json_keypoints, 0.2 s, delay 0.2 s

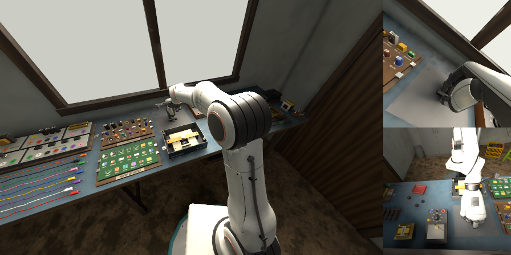R 674 345 25, 0 0 -100, 90 44 0, 8, tips 21 51 177, 33 80 178, 10 80 177, -14 58 84, -30 58 76. Base. Head 4 45. Camera 22 164 606, 70 5 -71, 8 -100 0
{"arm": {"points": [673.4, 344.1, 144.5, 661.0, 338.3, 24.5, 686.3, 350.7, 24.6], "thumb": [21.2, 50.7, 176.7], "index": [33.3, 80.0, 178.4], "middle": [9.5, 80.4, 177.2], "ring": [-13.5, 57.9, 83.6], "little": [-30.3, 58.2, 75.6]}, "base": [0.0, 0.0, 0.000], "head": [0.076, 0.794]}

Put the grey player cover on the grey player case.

{"arm": {"points": [666.3, 339.7, 186.1, 657.7, 335.7, 66.0, 675.7, 344.6, 66.1], "thumb": [24.2, 75.8, 167.4], "index": [30.8, 66.8, 173.3], "middle": [7.9, 70.2, 172.6], "ring": [-14.6, 58.8, 80.2], "little": [-30.2, 59.0, 73.0]}, "head": [0.077, 0.794]}
